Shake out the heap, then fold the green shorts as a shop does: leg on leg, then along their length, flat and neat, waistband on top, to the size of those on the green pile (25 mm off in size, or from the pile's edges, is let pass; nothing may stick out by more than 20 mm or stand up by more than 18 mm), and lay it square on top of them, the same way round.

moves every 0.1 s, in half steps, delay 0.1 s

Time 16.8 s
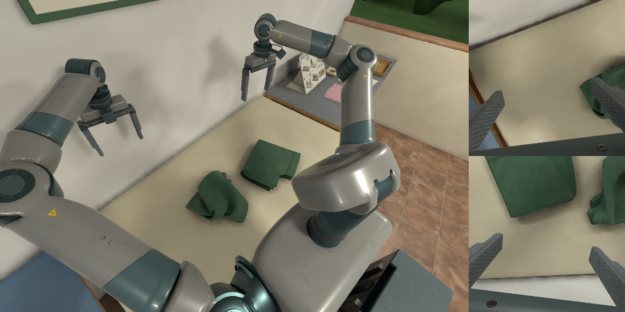C548 R529628454500600500424500435128e609576427 L406639378500600500576500565128e413584293

R501476496e493474502 L501478496e498476506
hold
hold
L501496498
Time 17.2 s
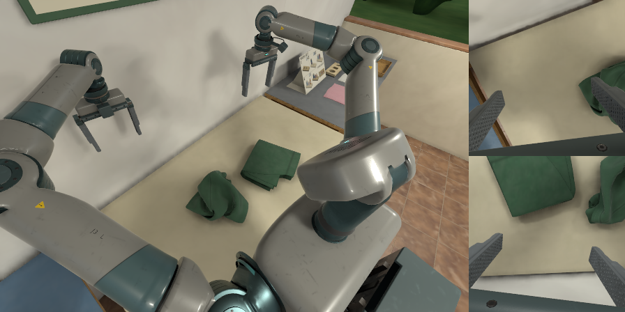C548 R529623454500600500424500435128e609570427 L406634377500600500576500565128e412579293

hold
hold
hold
R514506479495500497500
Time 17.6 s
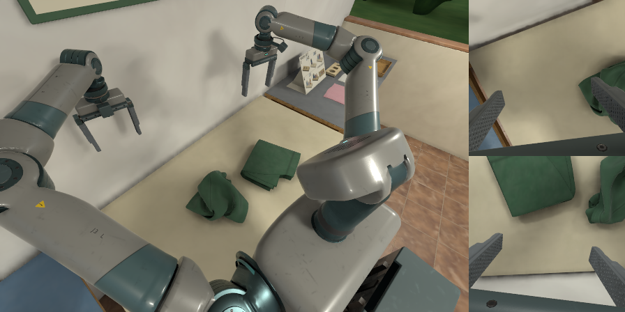C548 R529623454500600500424500435128e609570427 L406634378500600500576500565128e412579293

R528516458490500491500
R543526433485500486500
R554530415480500482500e518510503
R560534406478500482500e522512502
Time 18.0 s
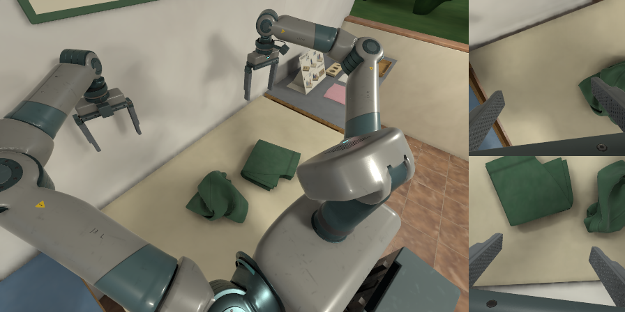C548 R533626448505600495424500435128e611572428 L406634378500600500576500565128e412579293

R562534407476500481500e522514502
R552528421479500484500
R539520438483500487500
R522510463490500491500
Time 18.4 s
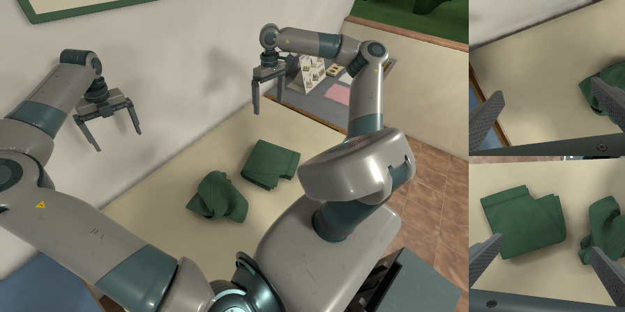C548 R543632433515597483424500435128e617574428 L406634377500600500576500565128e412579293

R511504482
hold
hold
R501498496
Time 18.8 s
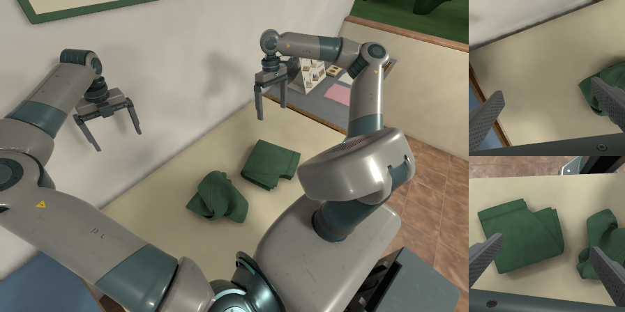C548 R546634428519596479424500435128e617575428 L406634378500600500576500565128e412579293

hold
hold
R501496496
R500496494
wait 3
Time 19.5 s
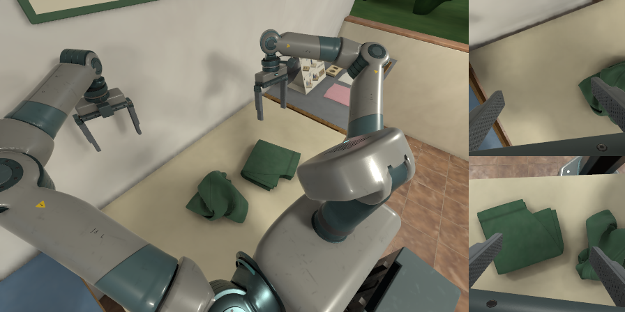C548 R546633428519596478424500435128e617575428 L406634378500600500576500565128e412579293

hold
R488520493501498502500
R472544488503496505500
R455574484507494506500e465518515
R443592481508494508500e458522518
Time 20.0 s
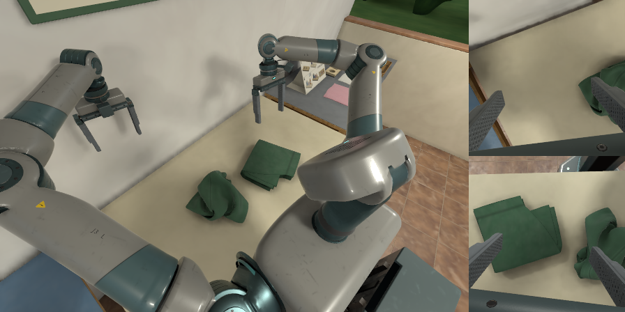C548 R543638427518596479425500434128e616576429 L407634377500600500576500565128e412579293

R437602479510494509500e452524518
R435604479510492511500e449530520
R435604479510492511500e445534520
R433604478510492511500e441536519
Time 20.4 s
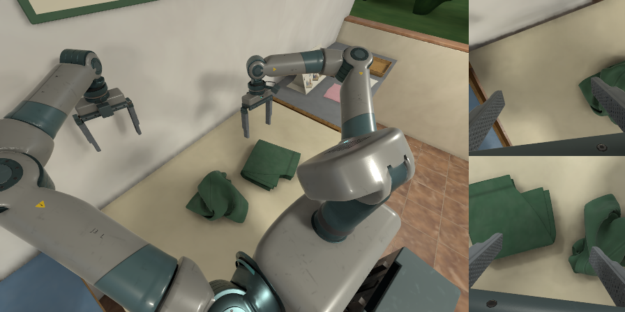C548 R533654424515598485428500431128e609580432 L406634378500600500576500565128e412579293

R436606477510492511500e439540519
R433606478509492513500e436542516
R435604479509492513500e436542514
R435604479509494513500
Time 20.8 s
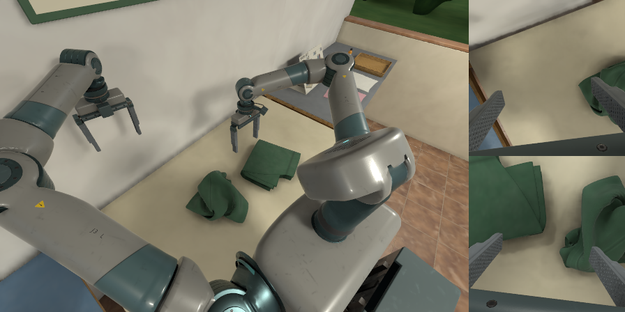C548 R520676420509599492432500427128e598586435 L406634378500600500576500565128e412579293

R435604479511492511500
R435602479510492511500
R445586481508494510500
R458566487506496508500
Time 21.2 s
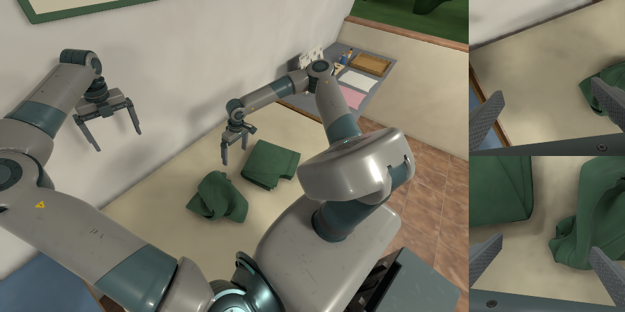C548 R509695416503600497435500424128e585595436 L406634377500600500576500565128e412579293

R477536492
R491514495
R499502498501500502500
Re496496499
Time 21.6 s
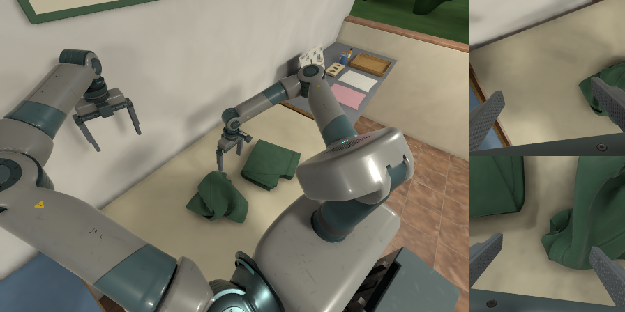C548 R504701415501600499436500423128e579600437 L406634377500600500576500565128e412579293

hold
hold
hold
R507518489500498500470
